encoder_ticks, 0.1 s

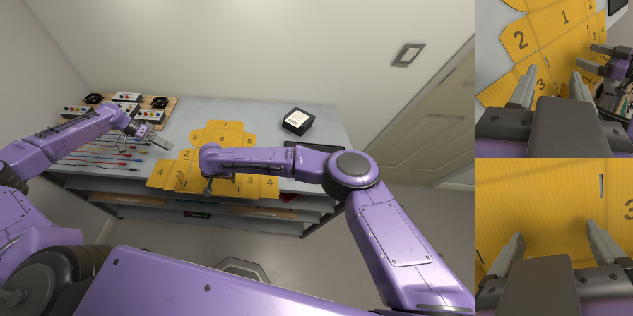R joints 89 -9 75 79 -78 -87 111, 445 158 882, 26 3 -97, 12 -99 0, 94. L joints 102 78 62 80 -8 -87 -11, 500 390 957, 9 -75 -66, -41 -63 66, 50. Torso joints 766. Base. Head 13 53. Camera 123 16 1473, 59 13 -80, 22 -98 0
3060,1943,2901,2947,1159,1053,3312,94,3203,2931,2752,2962,1959,1053,1928,50,766,0,0,2048,2191,2651

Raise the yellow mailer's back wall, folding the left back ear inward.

3093,1955,2849,3089,1075,1072,3463,94,3108,2818,2748,2747,2164,981,1919,50,763,0,0,2048,2190,2650
